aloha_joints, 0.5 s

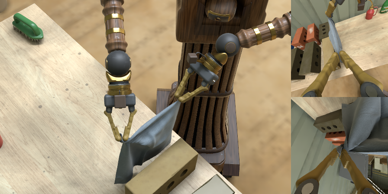R joints 135 26 19 73 -42 -18 7, 716 -324 294, 77 9 -64, -13 99 -2, 2. L joints 116 7 71 87 -102 -31 48, 560 -155 283, 52 -63 -58, -77 -64 0, 2. Torso joints 461. Camera 1375 -229 1422, -58 -2 -82, -5 100 1
[2.027, 0.114, 1.241, 1.511, -1.775, -0.533, 0.836, 0.02, 2.362, 0.459, 0.333, 1.275, -0.725, -0.315, 0.128, 0.02, 0.461]

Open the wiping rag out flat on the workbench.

[2.064, 0.151, 1.259, 1.512, -1.694, -0.533, 0.762, 0.05, 2.350, 0.286, 0.200, 1.144, -0.671, -0.303, 0.360, 0.00, 0.461]
